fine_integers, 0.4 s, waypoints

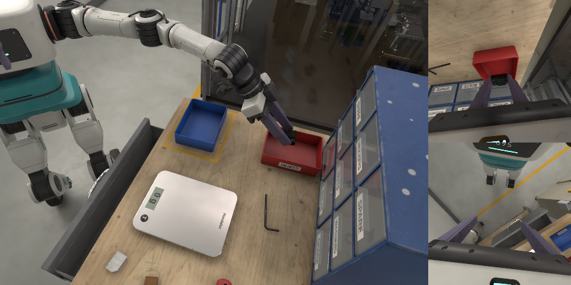R 372 21 419, 0 0 -100, 0 100 0, 128. L 683 668 235, 47 50 -73, -73 68 0, 45. Camera 1001 258 781, -54 31 -79, 45 89 5
37160,2088,41861,-11,31410,21,12800,68263,66824,23500,-9676,22229,3771,4492

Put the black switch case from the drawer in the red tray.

37195,2092,41848,-7,31408,19,12800,68588,66881,18698,-9730,22346,3761,4392
